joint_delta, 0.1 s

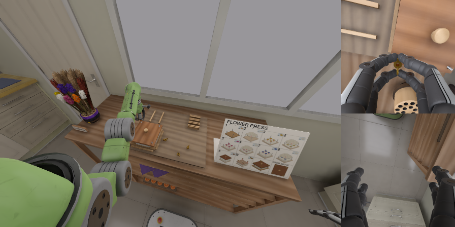R joints 67 -27 95 46 116 153 36, 237 -552 153, 0 0 -100, 98 22 0, 126, tips 18 -74 147, 18 74 147, -18 74 147, -18 -74 147. L joints 19 36 53 7 40 -119 31, 622 387 127, -1 0 -100, -98 -17 1, 0, tips 19 6 145, 18 -7 145, -18 -7 145, -18 6 146. Torso joints 763. Base. Camera 113 21 753, 69 18 -70, 25 -97 0

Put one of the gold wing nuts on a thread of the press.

Ri500500500m500500500r500500500 L520525467504492512473500t500472481i500543466m500542465r500458467 B500500500
